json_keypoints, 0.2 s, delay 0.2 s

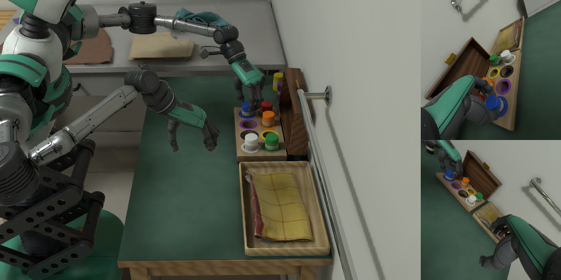R 506 -251 163, 0 0 -100, 97 25 0, 63, tips 15 8 124, 21 86 125, 4 86 125, -13 87 122, -27 89 109. L 666 85 63, 6 -8 -99, -61 79 -10, 29, tips 14 -23 124, 23 -66 125, 6 -67 125, -10 -43 56, -22 -42 51. Base. Camera 560 -1279 898, -1 82 -58, 100 -1 -2
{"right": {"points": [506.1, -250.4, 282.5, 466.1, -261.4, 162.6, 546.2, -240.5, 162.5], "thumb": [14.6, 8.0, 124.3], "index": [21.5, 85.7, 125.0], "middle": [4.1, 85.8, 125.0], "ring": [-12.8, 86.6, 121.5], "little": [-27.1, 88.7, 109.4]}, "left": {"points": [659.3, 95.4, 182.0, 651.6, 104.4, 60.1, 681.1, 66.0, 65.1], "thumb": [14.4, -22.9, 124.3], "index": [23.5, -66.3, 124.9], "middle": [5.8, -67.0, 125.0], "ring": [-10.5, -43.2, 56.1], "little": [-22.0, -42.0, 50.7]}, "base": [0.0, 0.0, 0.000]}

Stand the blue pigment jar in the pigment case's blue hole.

{"right": {"points": [506.0, -250.4, 282.6, 466.0, -261.5, 162.6, 546.1, -240.5, 162.5], "thumb": [14.7, 8.4, 124.2], "index": [21.5, 85.9, 125.0], "middle": [4.1, 86.0, 125.0], "ring": [-12.8, 87.1, 121.5], "little": [-27.0, 88.7, 109.5]}, "left": {"points": [659.7, 95.1, 179.9, 651.4, 105.0, 57.9, 682.2, 65.0, 63.1], "thumb": [14.5, -21.5, 124.2], "index": [23.4, -68.1, 125.0], "middle": [5.8, -68.8, 124.9], "ring": [-10.7, -43.5, 56.0], "little": [-21.7, -42.0, 50.6]}}
